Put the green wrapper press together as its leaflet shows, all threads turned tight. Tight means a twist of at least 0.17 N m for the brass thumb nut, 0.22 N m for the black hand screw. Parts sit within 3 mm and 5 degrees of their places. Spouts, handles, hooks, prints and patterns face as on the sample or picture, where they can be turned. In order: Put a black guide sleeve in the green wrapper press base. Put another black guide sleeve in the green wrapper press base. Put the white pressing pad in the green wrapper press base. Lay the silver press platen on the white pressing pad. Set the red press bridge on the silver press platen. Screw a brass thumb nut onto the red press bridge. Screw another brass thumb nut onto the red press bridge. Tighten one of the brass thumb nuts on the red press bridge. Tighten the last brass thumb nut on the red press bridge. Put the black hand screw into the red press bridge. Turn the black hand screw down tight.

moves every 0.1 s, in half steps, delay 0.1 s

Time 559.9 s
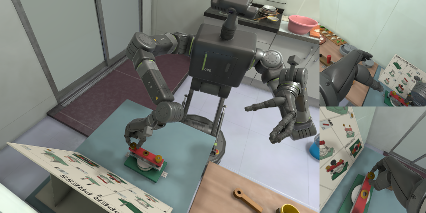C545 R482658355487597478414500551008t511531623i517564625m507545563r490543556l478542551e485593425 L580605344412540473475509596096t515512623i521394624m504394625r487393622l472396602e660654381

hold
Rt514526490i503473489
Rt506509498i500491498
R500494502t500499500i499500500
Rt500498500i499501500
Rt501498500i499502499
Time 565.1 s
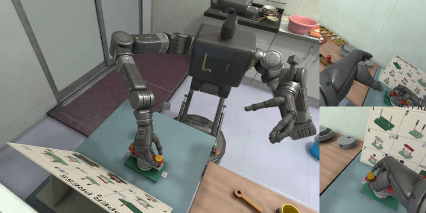C545 R505658342544588482461500408014t515526624i515567626m507544574r490540566l479539560e463601446 L580605344412540473475509596096t515512623i521394624m504394625r487393622l472396602e660654381

R506494500511500528500t500505500i500497500
R506496500511500528500t501511496i502488495m500500499r500500498l500500499
R506498500511500528500t503524491i505475489m500500497r500500497l500500497
R504496500507500518500t504533485i507466483
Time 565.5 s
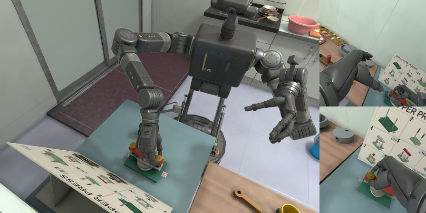C545 R505658342530595488461500408011t515529624i515565625m507544574r490540566l479539559e466597442 L580605344412540473475509596096t515512623i521394624m504394625r487393622l472396602e660654381

Rt504532486i506468485m500500497r500500497
Rt504533485i505466484m500500497r500500497l501501498
R502496502500502500500t505530488i506470487m500500497l501501498
R502496502500516500500t504522492i504477491m500500497r500500497l501501498
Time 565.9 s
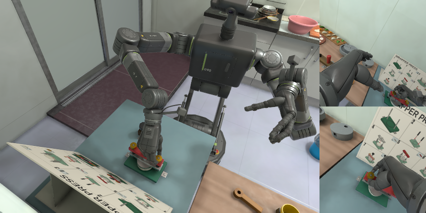C545 R505658342524597490461500408009t514530623i515564625m507544570r490540562l479540556e469595440 L580605344412540473475509596096t515512623i521394624m504394625r487393622l472396602e660654381

R504496502500532500500t504521493i504478492m500500497r500500497l500500498e516482488
R504498504500544500500t504518495i503481494m500500497l500500498
R502496504500548500500t504514496i502484495m500500497r500501497l500500498
R502498504500546500500t505516495i502482494m500500497l500501498
